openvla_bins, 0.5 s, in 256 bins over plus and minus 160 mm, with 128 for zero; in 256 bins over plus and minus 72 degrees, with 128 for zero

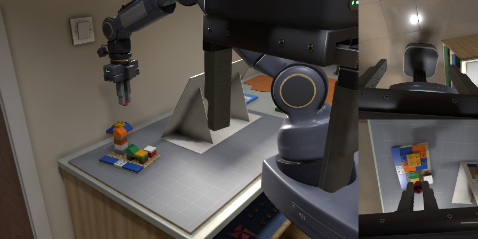R -175 -63 1085, 3 92 39, 57 -34 75, 14. L 71 15 272, 3 92 39, -55 -31 77, 110. Base. Camera 577, -3 -92 -39

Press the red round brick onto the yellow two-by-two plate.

101 166 148 128 122 126 0 128 128 128 128 128 128 255 128 128 128
